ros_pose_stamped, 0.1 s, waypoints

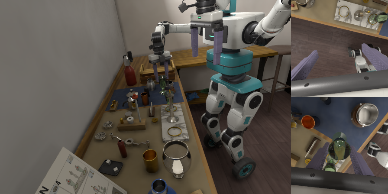R 504 -54 996, 0 1 -100, -100 -4 0, 59. L 455 332 1208, 0 0 -100, 0 -100 0, 128. Base. Camera 869 909 1430, -21 -86 -47, -94 31 -16
right_pose: {position: {x: 0.5038, y: -0.0543, z: 0.9964}, orientation: {x: -0.721, y: 0.693, z: 0.000, w: 0.004}}
right_gripper: {position: 0.0591}
left_pose: {position: {x: 0.4554, y: 0.3324, z: 1.2078}, orientation: {x: 1.000, y: 0.000, z: 0.000, w: 0.000}}
left_gripper: {position: 0.1280}
base: {forward: 0.0000, left: 0.0000, turn_left: 0.000}

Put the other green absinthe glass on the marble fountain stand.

right_pose: {position: {x: 0.4830, y: -0.0776, z: 1.0884}, orientation: {x: -0.629, y: 0.778, z: 0.000, w: 0.000}}
right_gripper: {position: 0.0543}
left_pose: {position: {x: 0.4553, y: 0.3324, z: 1.2078}, orientation: {x: 1.000, y: 0.000, z: 0.000, w: 0.000}}
